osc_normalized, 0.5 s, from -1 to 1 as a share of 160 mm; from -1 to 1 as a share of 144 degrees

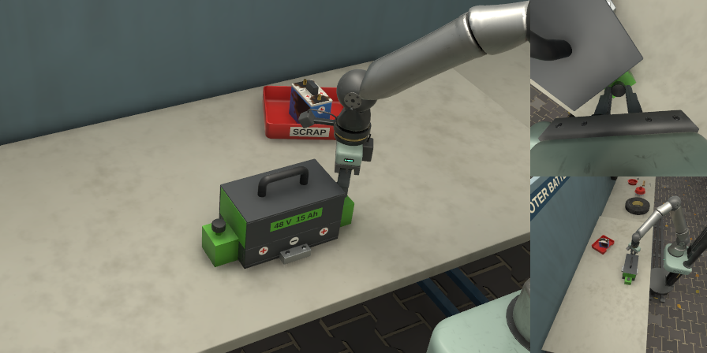R 470 176 925, 0 0 -100, 84 -54 0, 24. Camera -519 916 1918, 68 -39 -63, -45 -89 6

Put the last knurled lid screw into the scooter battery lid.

[0.002, -0.007, 0.017, 0.003, 0.001, 0.075, 0.29]
